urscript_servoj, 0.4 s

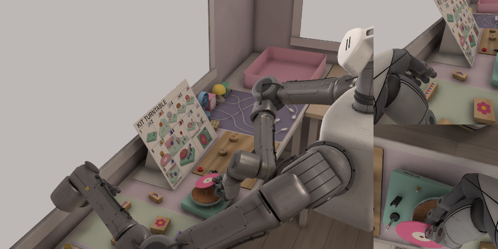R joints 72 23 -100 123 37 -99 -43, 515 -11 112, 90 -25 -35, -34 9 -94, 0, tips 17 43 134, 26 56 136, 7 59 135, -11 46 60. L joints 40 48 -18 77 98 -79 -17, 676 314 166, -29 -42 -86, -74 67 -7, 104, tips 9 10 133, 25 -112 135, 7 -113 135, -11 -113 131. Torso joints 737. Base. Camera -202 1037 1114, 53 -67 -51, -80 -60 -5
servoj([1.2533, 0.3963, -1.7522, 2.1496, 0.6479, -1.7299, -0.7556]) # right
rq_move(255) # right
set_thumb([0.017, 0.043, 0.134]) # right
set_index([0.026, 0.056, 0.136]) # right
set_middle([0.007, 0.059, 0.135]) # right
set_ring([-0.011, 0.046, 0.060]) # right
servoj([0.6907, 0.8464, -0.3158, 1.3515, 1.7078, -1.3701, -0.3037]) # left
rq_move(0) # left
set_thumb([0.009, 0.010, 0.133]) # left
set_index([0.025, -0.112, 0.135]) # left
set_middle([0.007, -0.113, 0.135]) # left
set_ring([-0.011, -0.113, 0.131]) # left
set_torso([0.737])
set_base([0.000, 0.000, 0.0000])

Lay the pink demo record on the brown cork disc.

servoj([1.2430, 0.3311, -1.7691, 2.1082, 0.6284, -1.7283, -0.7485]) # right
set_thumb([0.018, 0.055, 0.130]) # right
set_index([0.025, 0.049, 0.134]) # right
set_middle([0.006, 0.055, 0.133]) # right
servoj([0.6909, 0.8461, -0.3162, 1.3522, 1.7074, -1.3697, -0.3025]) # left
set_base([0.000, 0.000, 0.0001])
